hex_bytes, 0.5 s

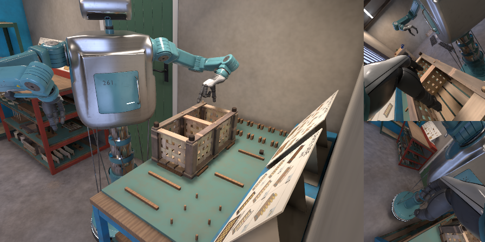R -442 376 764, 0 100 0, -17 0 99, 38, tips 15 20 124, 24 73 125, 6 73 126. L 132 411 1124, -13 98 -11, 77 18 62, 70, tips 15 12 123, 15 -103 125, 6 -43 74. Base. Camera 655, 1 43 91, 100 -2 0

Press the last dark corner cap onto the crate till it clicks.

8008008008008008009A180080080080080080080080080080080080080080080044180080080080080080080080080080D7FD6EF
